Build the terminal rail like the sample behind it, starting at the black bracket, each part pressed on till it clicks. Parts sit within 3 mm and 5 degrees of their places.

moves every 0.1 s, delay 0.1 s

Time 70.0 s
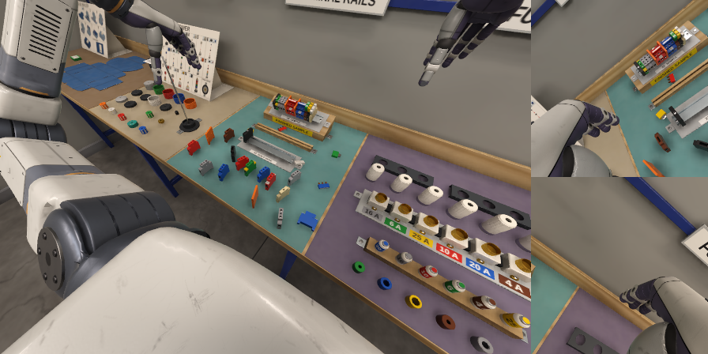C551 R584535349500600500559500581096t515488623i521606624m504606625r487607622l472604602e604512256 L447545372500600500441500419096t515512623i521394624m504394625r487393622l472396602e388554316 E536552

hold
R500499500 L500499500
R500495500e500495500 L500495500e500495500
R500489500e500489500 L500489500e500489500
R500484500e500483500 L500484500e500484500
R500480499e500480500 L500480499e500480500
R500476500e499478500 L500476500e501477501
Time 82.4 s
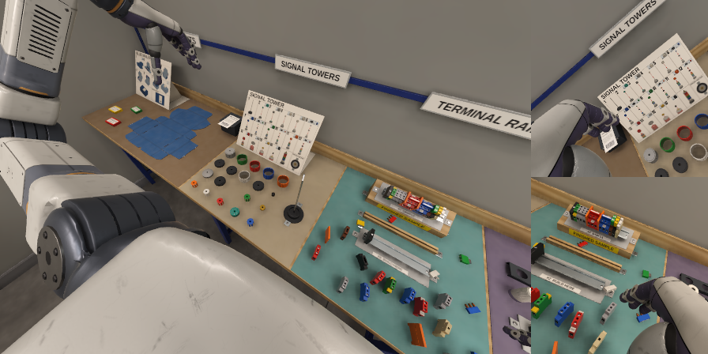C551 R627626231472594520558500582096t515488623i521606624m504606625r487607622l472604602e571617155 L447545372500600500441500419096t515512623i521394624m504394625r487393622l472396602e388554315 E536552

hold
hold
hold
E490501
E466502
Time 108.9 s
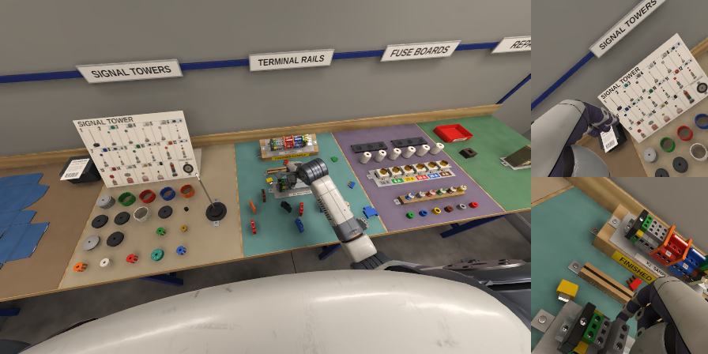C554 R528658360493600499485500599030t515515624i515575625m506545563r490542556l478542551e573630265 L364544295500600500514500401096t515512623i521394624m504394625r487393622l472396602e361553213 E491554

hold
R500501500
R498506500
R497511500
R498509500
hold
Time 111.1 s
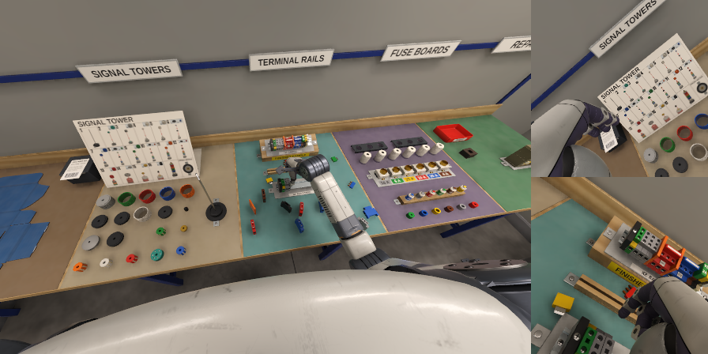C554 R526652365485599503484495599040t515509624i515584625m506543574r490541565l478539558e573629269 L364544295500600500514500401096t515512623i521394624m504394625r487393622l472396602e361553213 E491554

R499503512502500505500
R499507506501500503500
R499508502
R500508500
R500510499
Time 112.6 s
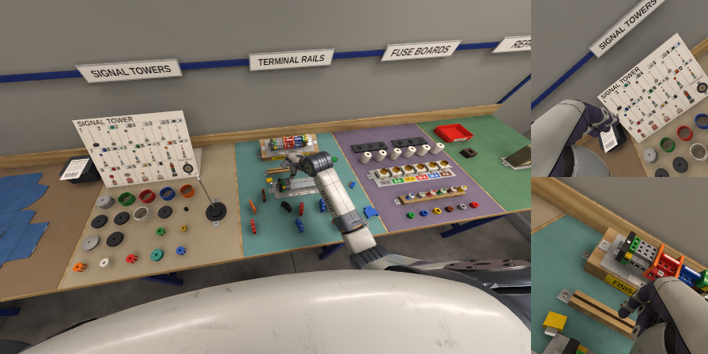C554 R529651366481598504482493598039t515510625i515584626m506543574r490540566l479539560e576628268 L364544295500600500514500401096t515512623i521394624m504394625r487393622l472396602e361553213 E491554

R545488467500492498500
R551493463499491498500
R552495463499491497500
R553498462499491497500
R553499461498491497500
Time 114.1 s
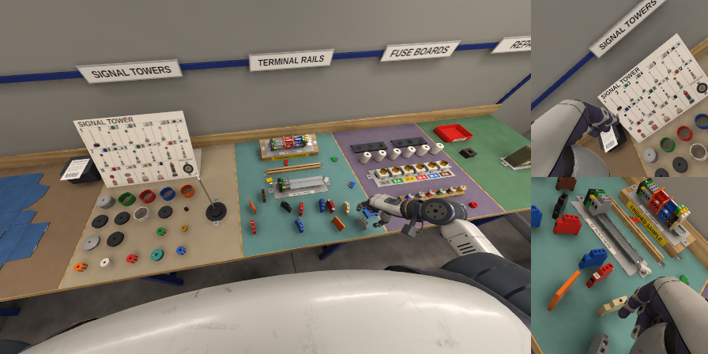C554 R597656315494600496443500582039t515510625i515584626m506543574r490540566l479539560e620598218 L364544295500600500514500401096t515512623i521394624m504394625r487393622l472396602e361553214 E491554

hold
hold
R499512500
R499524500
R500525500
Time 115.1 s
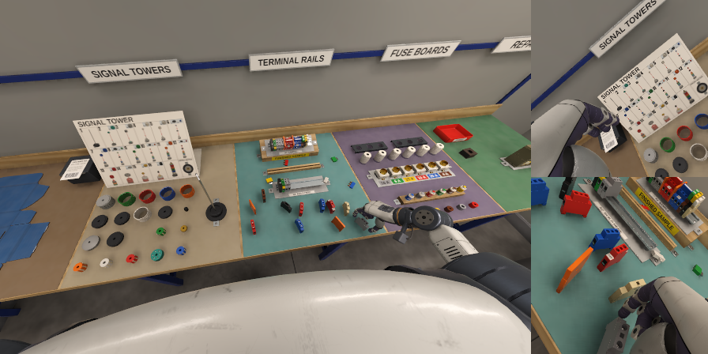C554 R597666315494600496443500582039t515510625i515584626m506543574r490540566l479539560e618601219 L364544295500600500514500401096t515512623i521394624m504394625r487393622l472396602e361553213 E491554

Rt500503500i500496500
hold
Ri500495500
Rt500503500i500495500
Rt500503500i500495500
Rt500504500i500494500
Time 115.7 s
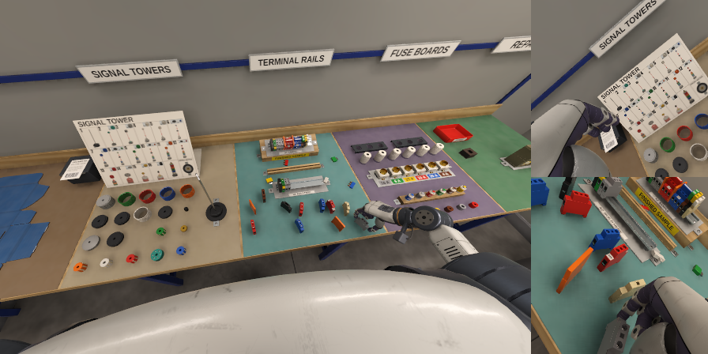C554 R597666315494600496443500582031t514514625i515577626m506543574r490540566l479539560e618601219 L364544295500600500514500401096t515512623i521394624m504394625r487393622l472396602e361553213 E491554

Rt500499500i500499500
Rt501504499i501495499m500500499l500500499
Rt501509499i501491499m500500497r500500497l500500497
Rt501512498i501489498
Rm500500497r500500497l501500497
Rt501513498i502488498m500500497r500500497l501501498
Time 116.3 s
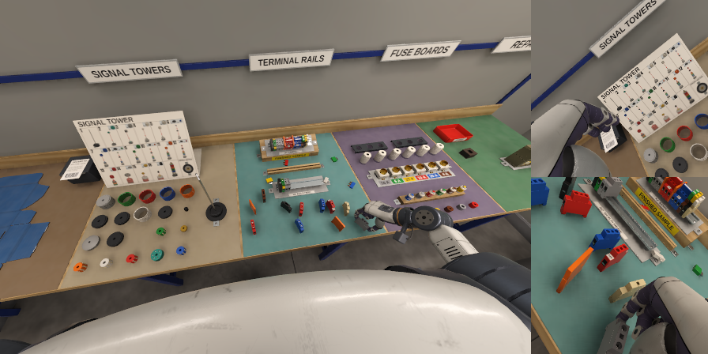C554 R597666315494600496443500582029t515515624i515575625m506543571r490540563l479539556e618601219 L364544295500600500514500401096t515512623i521394624m504394625r487393622l472396602e361553213 E491554

R500498500m500500497l501501498
R500491500i501488498m500500497r500500497l500500498
R498482501
R490470507500502500500m500500497r500501497l500500498
R479462515500505500500
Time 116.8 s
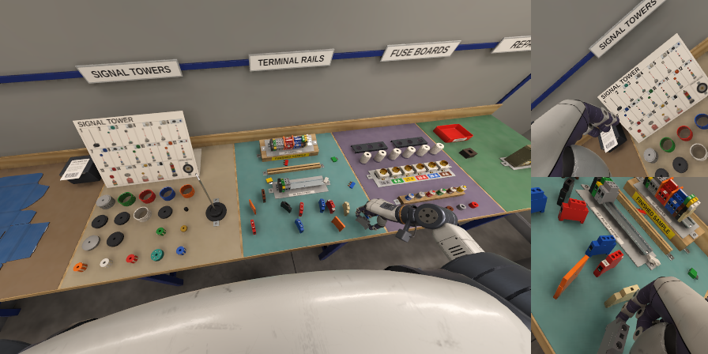C554 R596659316494600496444500583029t515515624i515575625m506544567r490540559l479540554e620599219 L364544295500600500514500401096t515512623i521394624m504394625r487393622l472396602e361553213 E491554

R466463525500508500500m500500497r500501498l500501498e502508520
R456470532500510500500e497517533
R450478537500510500500m500501498r499501499e492523543
R447483539500510500500e485527550
R446488538500510501500t500512499m500501499r500501499l500501499e475530553
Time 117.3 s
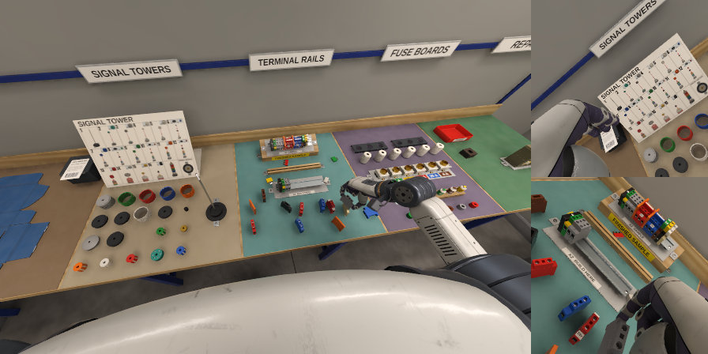C554 R573644333494600497459501591030t515515624i515575625m506544563r490542557l478541552e617608238 L364544295500600500514500401096t515512623i521394624m504394625r487393622l472396602e361553213 E491554

R446492538500510501500e466531553
R446496539500510500500
R445500539501510500500
R445506537501511500500
R448513533500511500500
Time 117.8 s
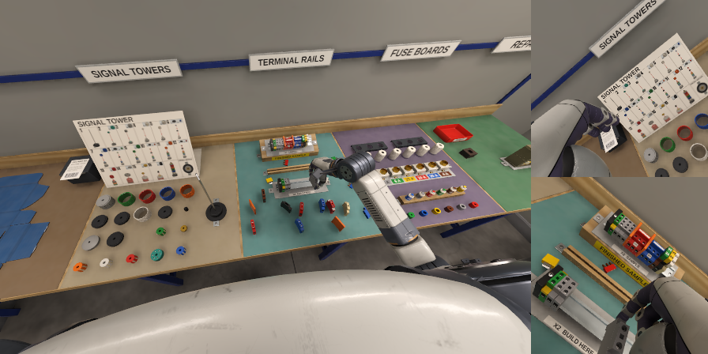C554 R544643354493600498477501597030t515515624i515575625m506545563r490542556l478542551e595622265 L364544295500600500514500401096t515512623i521394624m504394625r487393622l472396602e361553213 E491554

R461525522500508500500
R476535510501504500500
R488533502
R495524499
R499513499
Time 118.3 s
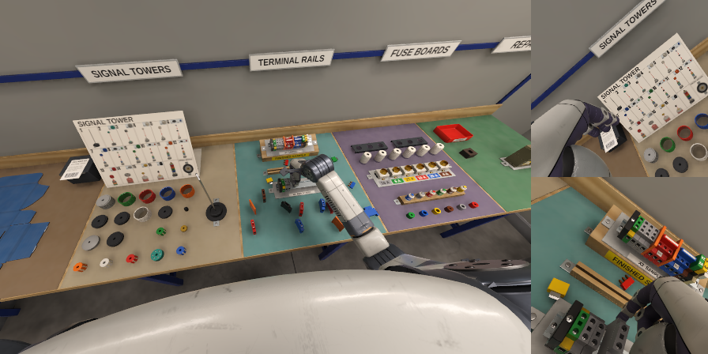C554 R531657360493600499484500599030t515515624i515575625m506545563r490542556l478542551e581627268 L364544295500600500514500401096t515512623i521394624m504394625r487393622l472396602e361553214 E491554

hold
hold
hold
R499506500
R497511501500500501500
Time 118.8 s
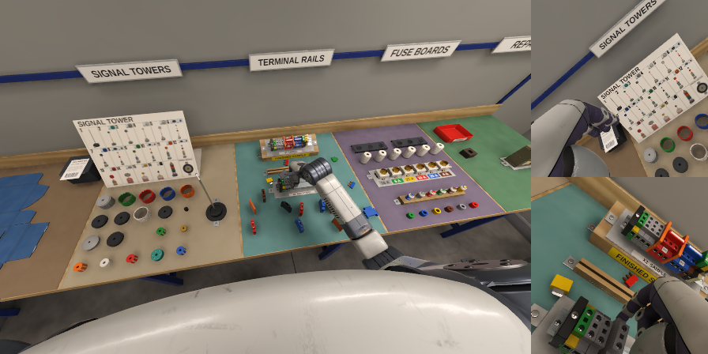C554 R531660360493600499484500599030t515515624i515575625m506545563r490542556l478542551e581627268 L364544295500600500514500401096t515512623i521394624m504394625r487393622l472396602e361553214 E491554

R497509500
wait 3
R500500500t501506499i501494499
Rt500499500i500499500
Rt500498500i500502500
Rt500496500i500504500
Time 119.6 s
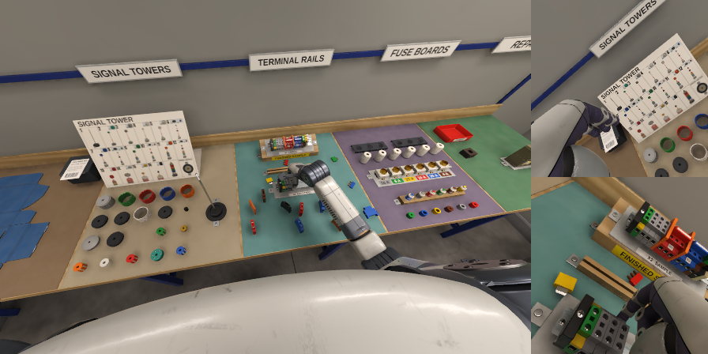C554 R530661360492600499484500599032t515513624i515576625m506545563r490542556l478542551e581628267 L364544295500600500514500401096t515512623i521394624m504394625r487393622l472396602e361553213 E491554

Rt500494500i500508500m500499503r500499502l500499501
Rt500496500m500499507r500497503l501497503
Rt500499500m500498507r500499506l500499504
Rm500500506r500500504l500499503
R500496500m500500505r500499503l500501504
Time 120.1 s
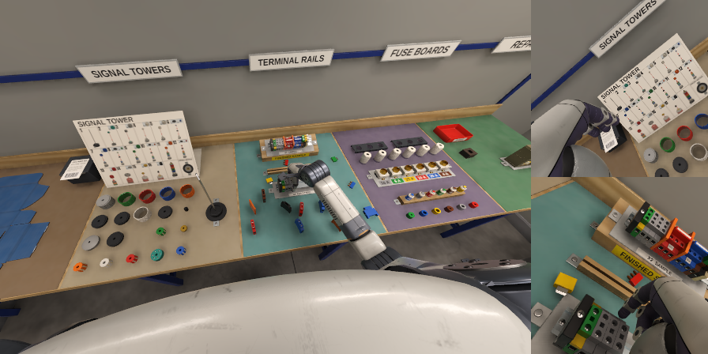C554 R530661360492600499484500599039t515509624i515584625m506543570r490540561l478540555e581628267 L364544295500600500514500401096t515512623i521394624m504394625r487393622l472396602e361553213 E491554

R500488500r500500502
R500480505501500502500r500500502l500500503
R499476512502500505500r500500502
R498480517504500507500r500500502
R497490518504500508500r500500502l501499501
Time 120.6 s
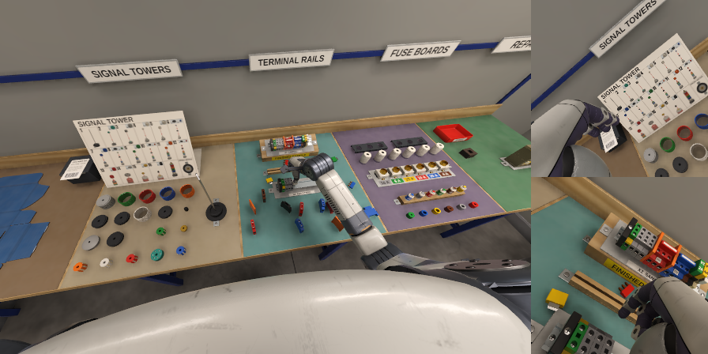C554 R529652364486599502484496599039t515509624i515584625m506543574r491540565l478540559e581627271 L364544295500600500514500401096t515512623i521394624m504394625r487393622l472396602e361553213 E491554

R498500514503500506500m500500501
R499505508502500504500
R500508503
R500508501501500501500
R500509500
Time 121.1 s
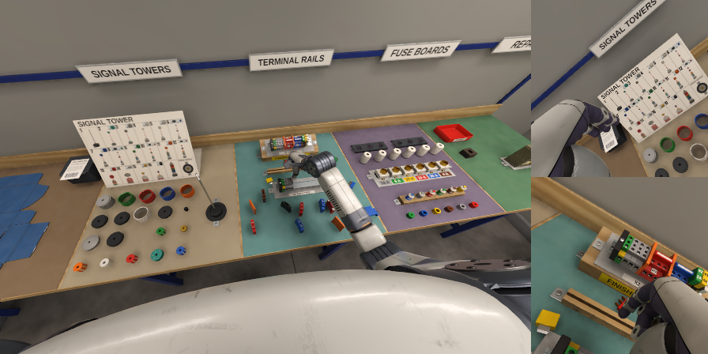C554 R529654369480598505485491598040t515509624i515584625m506543575r491540566l479539559e580627271 L364544295500600500514500401096t515512623i521394624m504394625r487393622l472396602e361553214 E491554

R500513499
R500516499
R500519500
R500519500t501501501
hold
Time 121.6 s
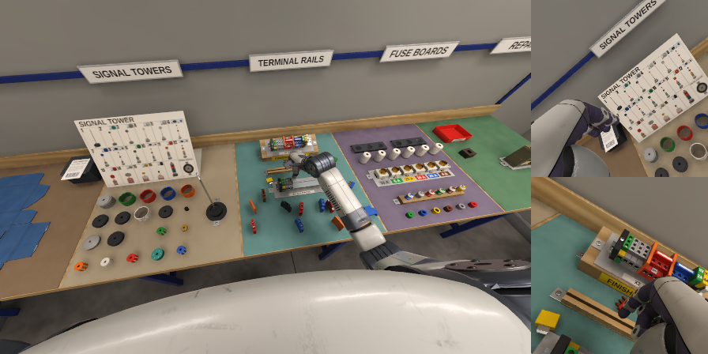C554 R529654370480598505485492598040t515508624i515584625m506543575r491540566l479539559e580627273 L364544296500600500514500401096t515512623i521394624m504394625r487393622l472396602e361553215 E491554

hold
R499510499
R498500498t500502501
R494493495502498500500
R488486490501496499500
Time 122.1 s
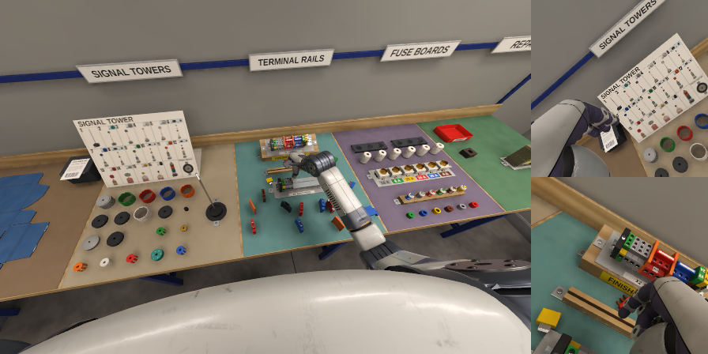C554 R528653368480598504484493598038t515510625i515584625m506543575r491540566l479539559e580626271 L364544295500600500514500401096t515512623i521394624m504394625r487393622l472396602e361553213 E491554

R476484478500494497500
R464487468500492497500t500499499
R457493462499490497500
R456496462499490496500
R455499461498490496500
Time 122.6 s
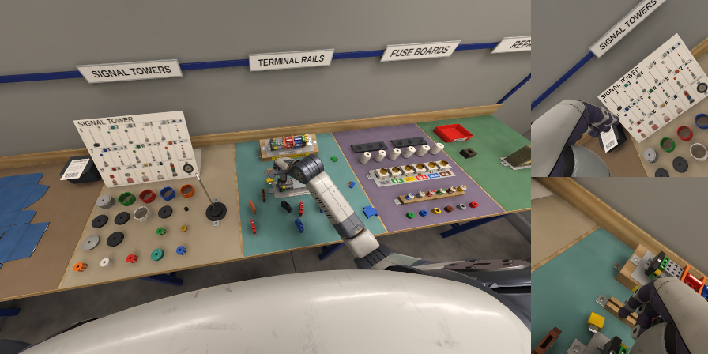C554 R509648352486599501469495595039t515510624i515584625m506543575r491540566l479539559e575629269 L364544295500600500514500401096t515512623i521394624m504394625r487393622l472396602e361553214 E491554

R456502461498490496500
R458505463499490496500e487503500
R462508467499491496500e494500505
R474512478499493497500e496500503
R486515488499495499500e497501498
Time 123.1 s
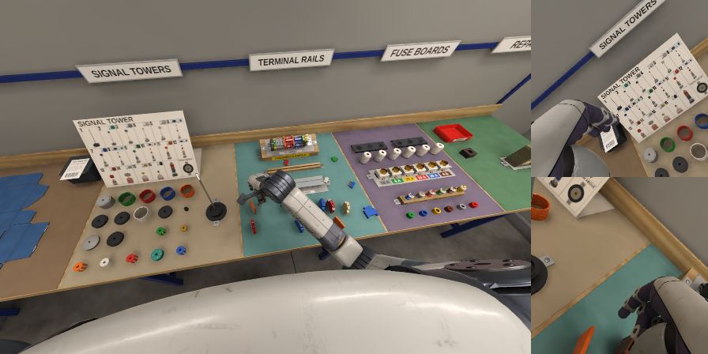C554 R490651334493600497453500588039t515509624i515584625m506543575r491540566l479539559e568630269 L364544295500600500514500401096t515512623i521394624m504394625r487393622l472396602e361553214 E491554

R494510495500498500500e499501497
R498504498
R500500500500500500500
hold
R500502500
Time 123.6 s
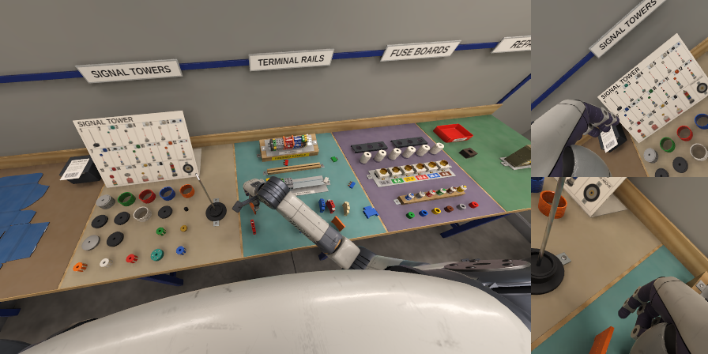C554 R488653333494600497452500587039t515509624i515584625m506543575r491540566l479539559e568630268 L364544295500600500514500401096t515512623i521394624m504394625r487393622l472396602e361553214 E491554

R501513500
R501523500
R501523500
R500517500
R500509500
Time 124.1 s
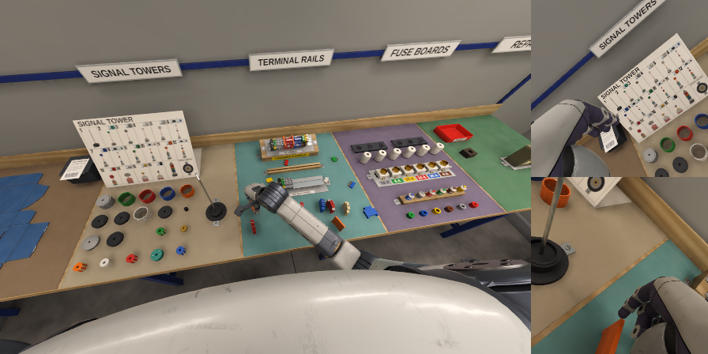C554 R488662333494600496452500587039t515509624i515584625m506543575r491540566l479539559e569631265 L364544295500600500514500401096t515512623i521394624m504394625r487393622l472396602e361553214 E491554

hold
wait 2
Rt500505500i500495500
hold
Rt500505500i500495500
Rt500504500i500495500
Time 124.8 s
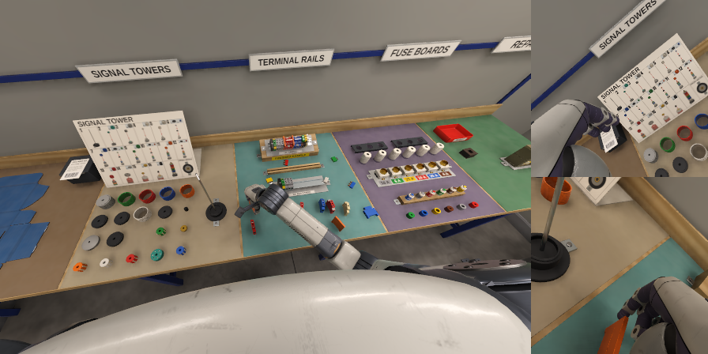C554 R488663333494600497452500588031t515515624i515578625m506543575r491540566l479539559e569631265 L364544295500600500514500401096t515512623i521394624m504394625r487393622l472396602e361553213 E491554

Rt500503500i500495500
Rt500499500i500499500
Rt500504500i501496500m500500499
Rt500509499i501492499m500500497r500500498l500500498
Rt501512499i501489499r500500497
Rm500500497l501500497
Rt501512498i501488498m500500497r500500497
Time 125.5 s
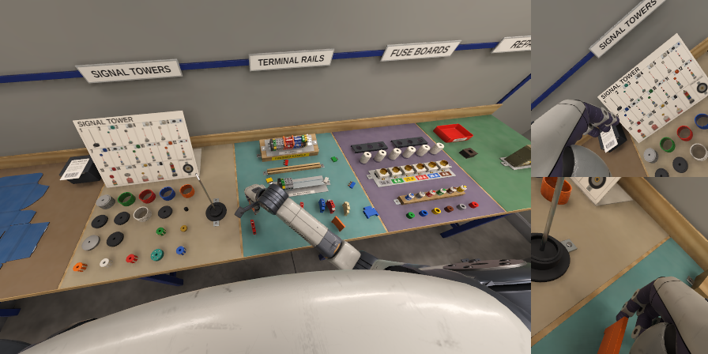C554 R488663333494600497452500588029t515516624i515576626m506543572r491540564l479539558e569631265 L364544295500600500514500401096t515512623i521394624m504394625r487393622l472396602e361553213 E491554

Rm500500497r500500497l501501497
R500496500m500500497
R500488500m500500497r499500497l500500498
R506477504500501500500m500500497l500500498
R516468510500504500500m500500497r500501497l500500498
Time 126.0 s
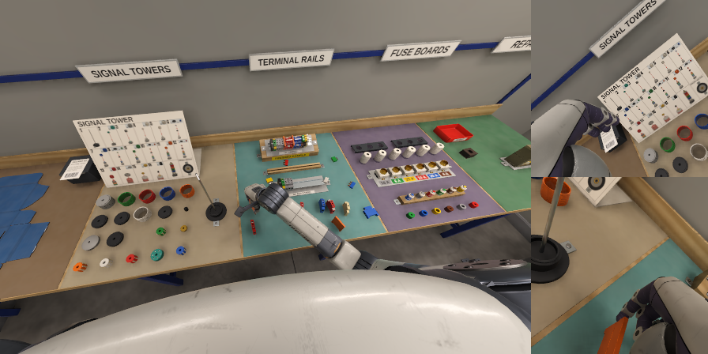C554 R489658333494600497452500588029t515516624i515576625m506543566r490540559l479540554e569631266 L364544295500600500514500401096t515512623i521394624m504394625r487393622l472396602e361553214 E491554

R528467517500507500500
R537474522500508500500m500501498l500501499
R543480525500509500500
R545485527500509499500m500501498r499501499l500501499
R546489527500509499500
